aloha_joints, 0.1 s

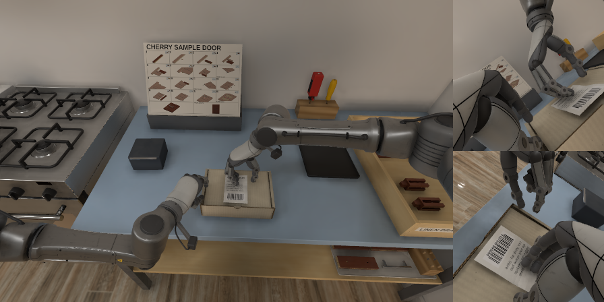R joints 73 39 -81 99 92 -54 -19, 587 -21 92, -8 -19 -98, -1 98 -19, 38, tips 14 24 134, 24 78 136, 5 79 136, -11 78 131. L joints 34 54 -85 123 -40 -63 101, 526 107 100, 56 -19 -81, -77 26 -59, 12, tips 15 -31 134, 16 -71 135, 7 -47 80, -11 -43 71. Torso joints 768. Base. Camera 137 8 669, 71 5 -70, 7 -100 0
[0.602, 0.935, -1.484, 2.154, -0.706, -1.099, 1.761, 0.12, 0.015, -0.031, 0.134, 0.016, -0.071, 0.135, 0.007, -0.047, 0.080, -0.011, -0.043, 0.071, 1.267, 0.678, -1.418, 1.723, 1.601, -0.945, -0.334, 0.37, 0.014, 0.024, 0.134, 0.024, 0.078, 0.136, 0.005, 0.079, 0.136, -0.011, 0.078, 0.131, 0.768, 0.000, 0.000, 0.000]

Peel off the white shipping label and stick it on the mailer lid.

[0.591, 0.935, -1.481, 2.132, -0.725, -1.074, 1.780, 0.12, 0.015, -0.031, 0.134, 0.016, -0.070, 0.135, 0.007, -0.047, 0.080, -0.011, -0.043, 0.071, 1.253, 0.705, -1.441, 1.819, 1.551, -0.938, -0.253, 0.44, 0.015, 0.024, 0.134, 0.024, 0.078, 0.136, 0.006, 0.093, 0.140, -0.011, 0.078, 0.131, 0.767, 0.000, 0.000, 0.000]
